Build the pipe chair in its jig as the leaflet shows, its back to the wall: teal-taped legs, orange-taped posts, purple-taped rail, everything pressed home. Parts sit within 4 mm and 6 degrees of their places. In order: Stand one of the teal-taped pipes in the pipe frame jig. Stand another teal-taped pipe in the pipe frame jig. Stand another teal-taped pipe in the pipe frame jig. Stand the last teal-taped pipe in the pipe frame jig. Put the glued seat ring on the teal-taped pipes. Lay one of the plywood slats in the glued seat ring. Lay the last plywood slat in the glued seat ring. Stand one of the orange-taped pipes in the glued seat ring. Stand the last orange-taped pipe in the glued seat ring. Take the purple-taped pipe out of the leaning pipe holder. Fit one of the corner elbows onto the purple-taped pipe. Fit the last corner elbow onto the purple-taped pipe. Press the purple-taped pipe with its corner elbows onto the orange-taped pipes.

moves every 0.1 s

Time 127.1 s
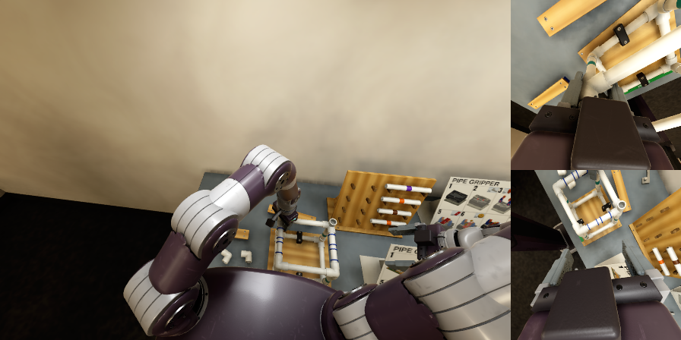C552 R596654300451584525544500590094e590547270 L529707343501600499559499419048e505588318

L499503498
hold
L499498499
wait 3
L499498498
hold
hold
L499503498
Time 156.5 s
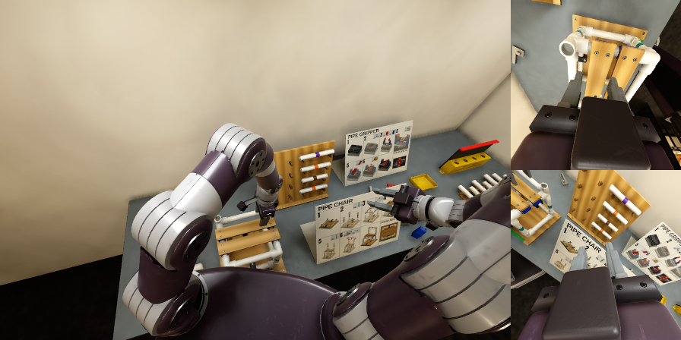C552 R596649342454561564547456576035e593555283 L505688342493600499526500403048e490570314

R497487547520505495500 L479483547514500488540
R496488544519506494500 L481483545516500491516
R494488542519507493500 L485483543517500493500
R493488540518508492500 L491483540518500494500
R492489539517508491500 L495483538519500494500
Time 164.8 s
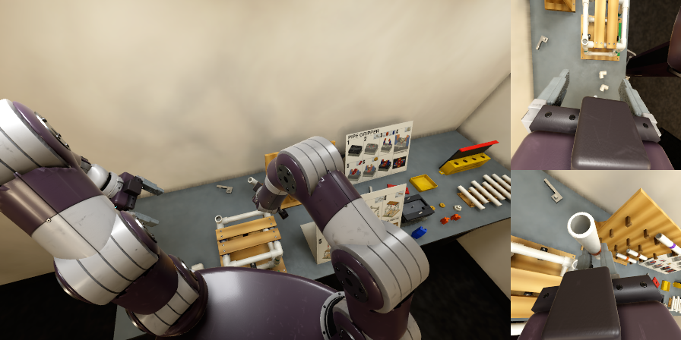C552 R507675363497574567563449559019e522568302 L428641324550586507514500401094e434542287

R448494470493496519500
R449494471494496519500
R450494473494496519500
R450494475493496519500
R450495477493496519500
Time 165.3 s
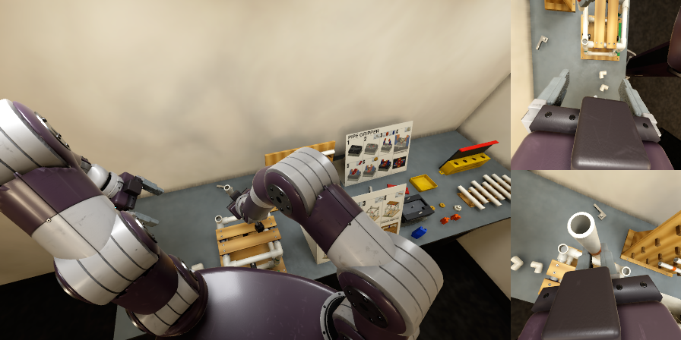C552 R480673349468575558571478567019e518566293 L428641324550586507514500401094e434542287

R452498480494496519500
R458504483495496517500
R473512490497497511500
R490519496498498505500
R498513499
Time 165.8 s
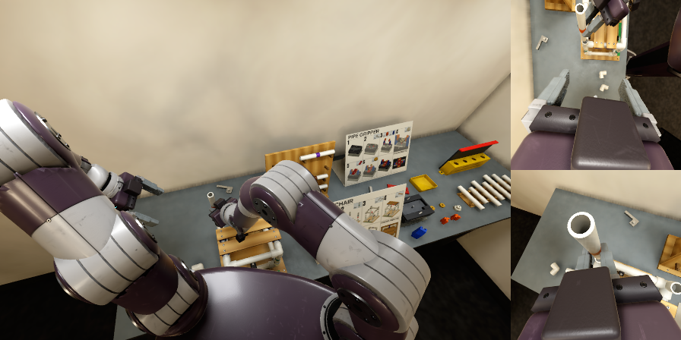C552 R463678343449570550570500571019e513573294 L428641324550586507514500401094e435542287

R501504499
hold
hold
R500499499
hold
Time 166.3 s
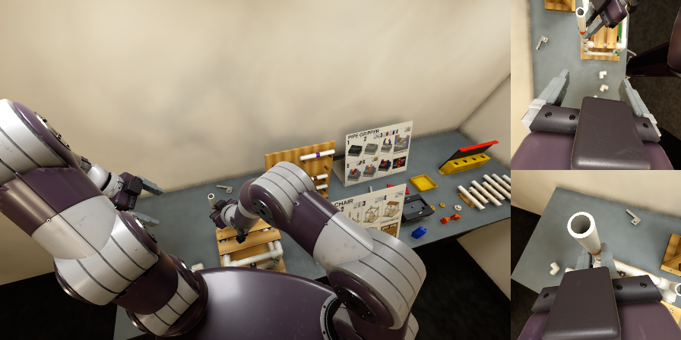C552 R463679343449570550570500571019e512575294 L428641324550586507514500401094e434542287

hold
hold
R503501498
R504503497501500501500
R503507497
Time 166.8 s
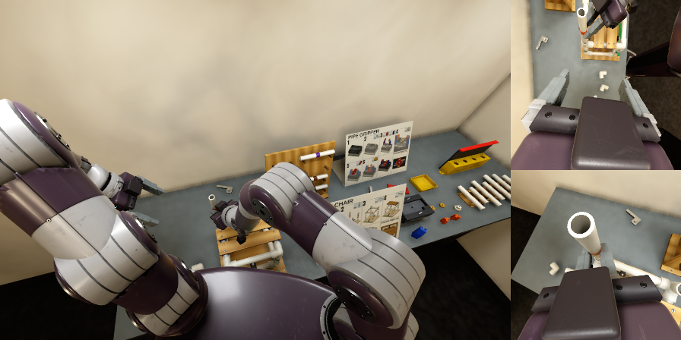C552 R464680342448569551570500571019e512575294 L428641324550586507514500401094e434542287

R502510498
R501511499
R501511499
R501511499
R501512499
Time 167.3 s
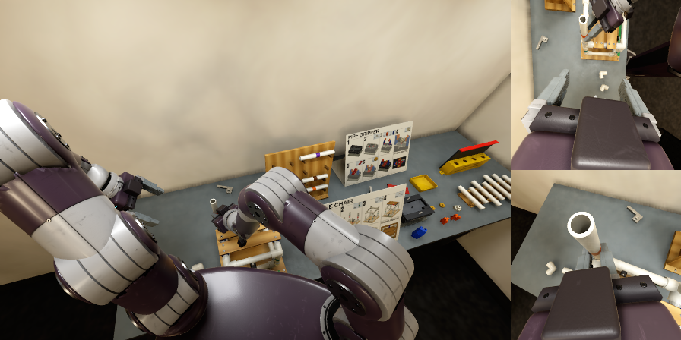C552 R464686342448569551570500571019e510580296 L428641324550586507514500401094e434542287

R501510499
R501507499
hold
hold
R500505499
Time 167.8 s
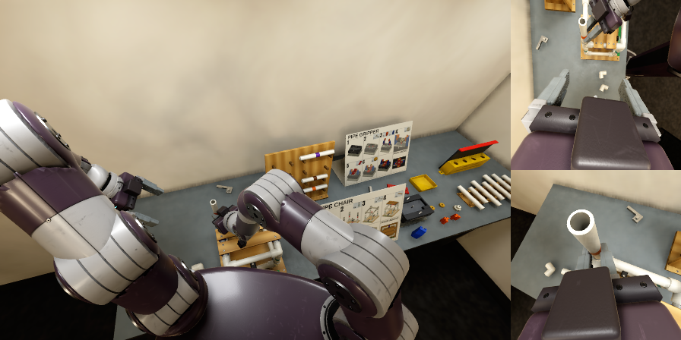C552 R464688343448568552570500571019e509583297 L427641324550586507514500401094e434542288

hold
R501505499499500499517
Re496501504 Le500501500
hold
hold
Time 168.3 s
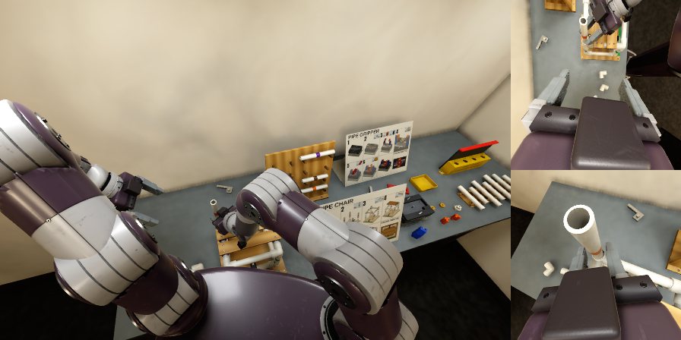C552 R464689342449569551570500571036e509583297 L428641324550586507514500401094e435542287

R503497498
R512493489
R522490483501501500500
R537491488502503495500
R549493496501505488500
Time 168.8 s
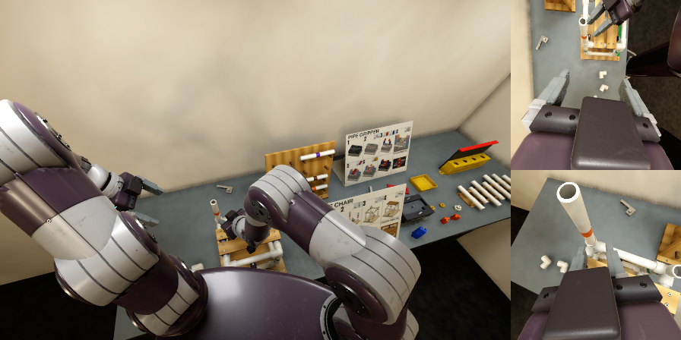C552 R476686338454571554572495569036e512579296 L428641324550586507514500401094e435542287

R556494502501507484500
R558495505501508483500
R559495506500508482500
R559495506500508482500
R559494505501508482500
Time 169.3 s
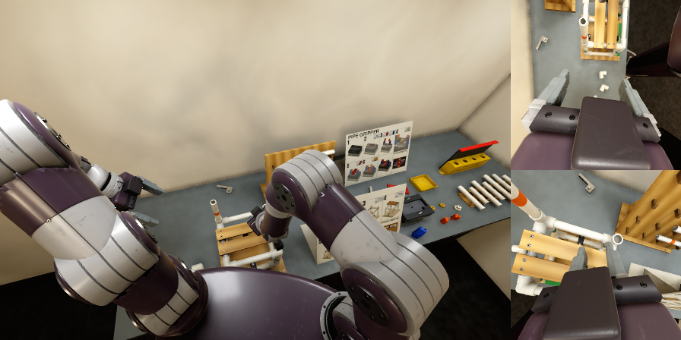C552 R505683340484580558575472560036e521569296 L428641324550586507514500401094e434542287

R559494504501508482500
R560494504501508482500
R561493504501508481500
R561493503501508481500
R561492503501509482500
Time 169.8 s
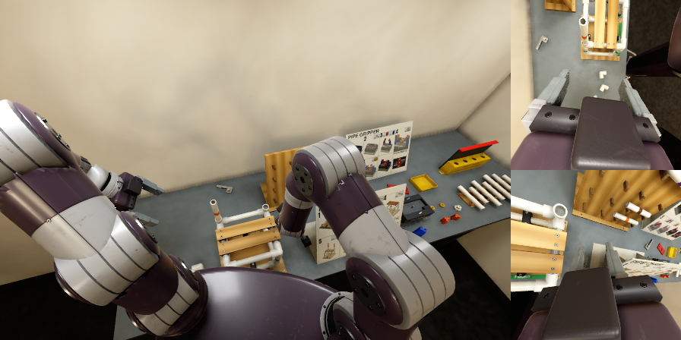C552 R536680343517579559569448550036e529565300 L428641324550586507514500401094e434542287

R561492503501509482500
R561491502501508481500
R561491501501508481500
R561490501502508481500
R561490501502508482500
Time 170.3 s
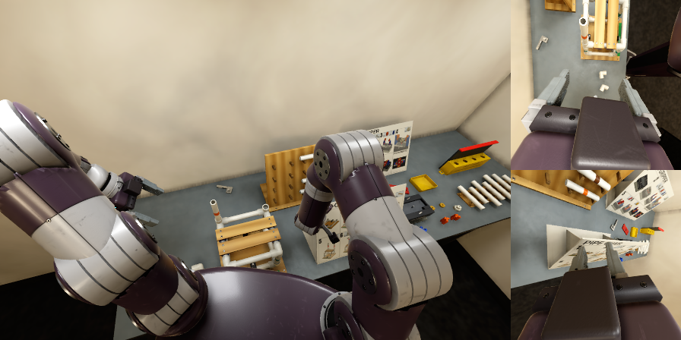C552 R568675344549568555555427541036e539567307 L428641324550586507514500401094e434542287

R560490500501508482500
R560489500501509481500
R560489500501509481500
R559489500501508482500
R559490499502508482500
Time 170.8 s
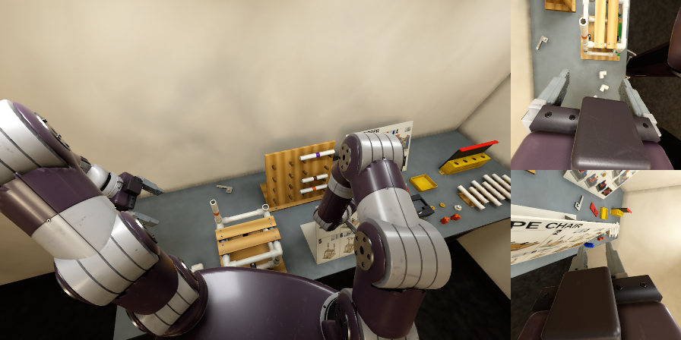C552 R598670345574548547535413534036e553573313 L427641324550586507514500401094e434542287

R558490499502508481500
R558491499501508481500
R557492500501508482500
R554492500501507483500
R543494500501506485500
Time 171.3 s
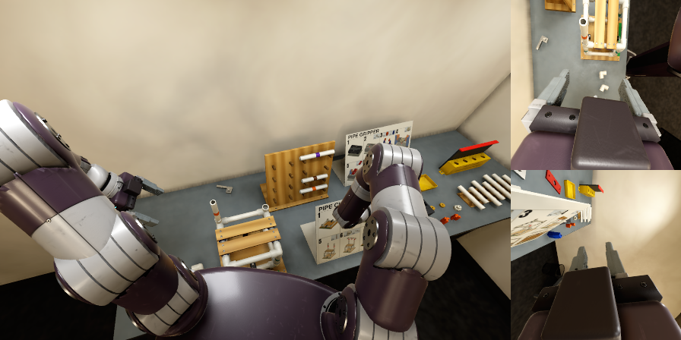C552 R627667345591521536511405530036e570584317 L427641324550586507514500401094e434542287

R531496499501504489500
R516497499500502494500
R506498499
hold
hold
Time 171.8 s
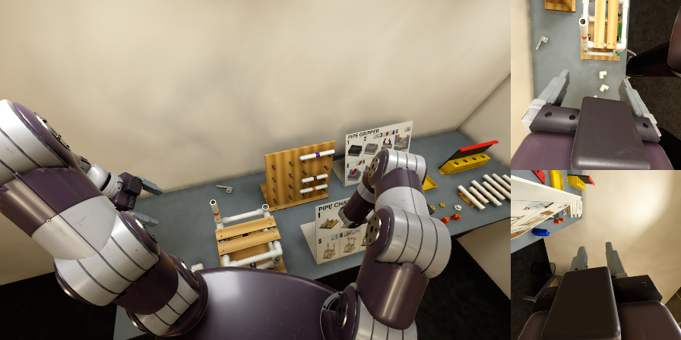C552 R633666345593514534504405529036e576589318 L427641324550586507514500401094e434542287

hold
hold
R500500499
R499500499
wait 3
B500500504
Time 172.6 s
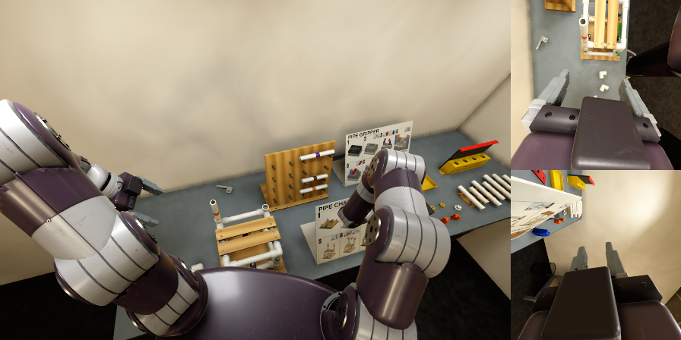C552 R633666345593514534504405529036e575589318 L427641324550586507514500401094e434542287

B501500515
B502500531
B503500547
B504500559
B504500567
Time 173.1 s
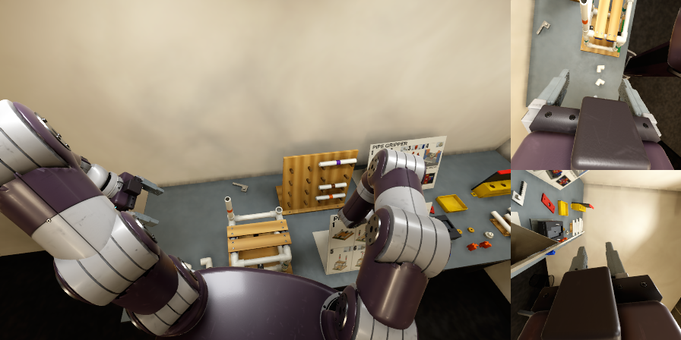C552 R633666346593514534504405529036e577589316 L427641324550586507514500401094e435542288

B504500570
B504500569
B504500563
B503499554
B503499539
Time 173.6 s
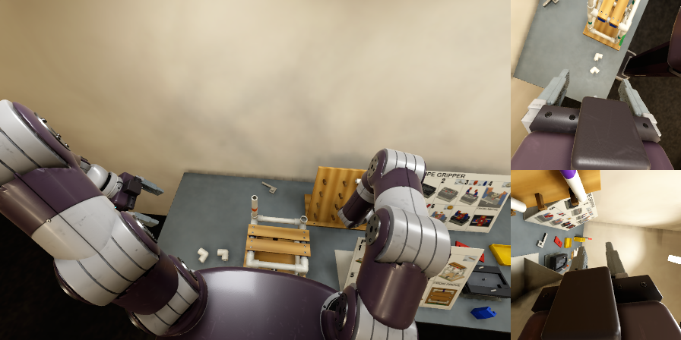C552 R633666345593514534504405529036e577589316 L428641324550586507514500401094e435542288

R501500499501500500500 B502500523
hold
hold
hold
hold
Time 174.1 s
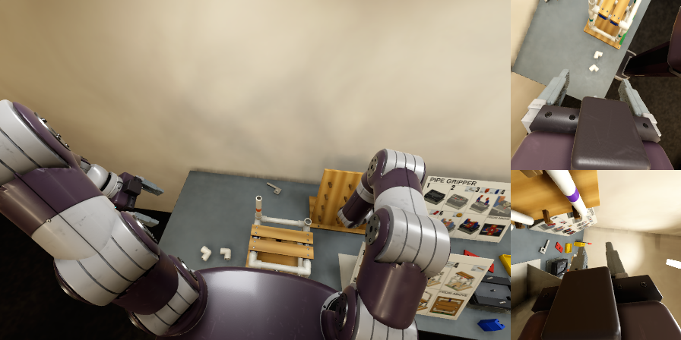C552 R633666346593514534504404529036e575590318 L427641324550586507514500401094e434542287

hold
hold
R506490508
R514482518
R521488527500500500500
R523502528
